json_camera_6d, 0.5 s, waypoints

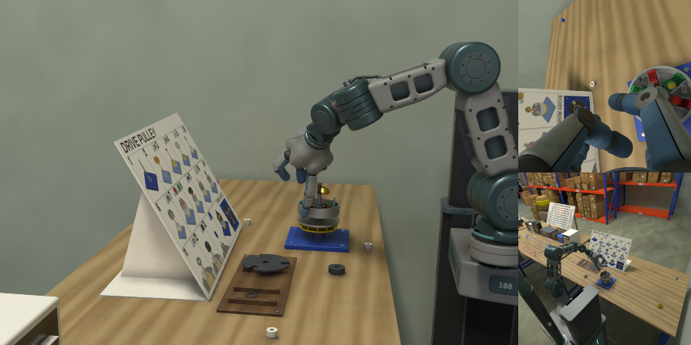R 85 5 1444, -25 49 84, 19 87 -45, 53, tips 0 29 121, 20 0 158, 0 100 154, -20 0 158. Base. Camera 473, 1 -98 -21
{"arm": {"position": [0.085, 0.005, 1.444], "rotation": [0.949, -0.050, 0.311, 0.193, 0.873, -0.449], "gripper": 0.053, "thumb": [0.000, 0.029, 0.121], "index": [0.020, 0.000, 0.158], "middle": [0.000, 0.100, 0.154], "ring": [-0.020, 0.000, 0.158]}, "base": [0.000, 0.000, 0.000]}

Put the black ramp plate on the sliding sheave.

{"arm": {"position": [0.071, -0.049, 1.512], "rotation": [0.855, 0.516, 0.063, -0.340, 0.648, -0.682], "gripper": 0.053, "thumb": [0.000, 0.029, 0.121], "index": [0.020, 0.000, 0.158], "middle": [0.000, 0.101, 0.154], "ring": [-0.019, 0.000, 0.158]}, "base": [0.000, 0.000, 0.000]}
